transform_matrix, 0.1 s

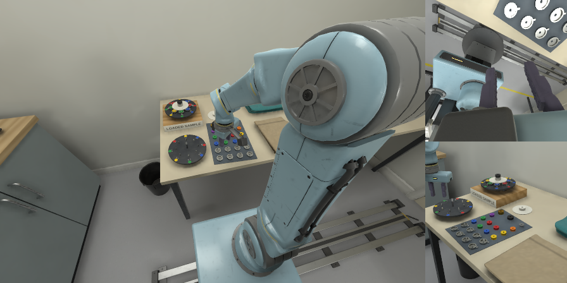R 390 40 195, -1 0 -100, 63 -78 0, 37. Camera 17 167 639, 65 -15 -74, -23 -97 0
matrix: 0.778 0.628 -0.008 0.390 0.628 -0.778 -0.002 0.040 -0.007 -0.004 -1.000 0.195; gripper: 0.037

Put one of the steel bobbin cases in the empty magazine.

matrix: 0.664 0.748 0.001 0.407 0.748 -0.664 -0.004 0.038 -0.002 0.004 -1.000 0.144
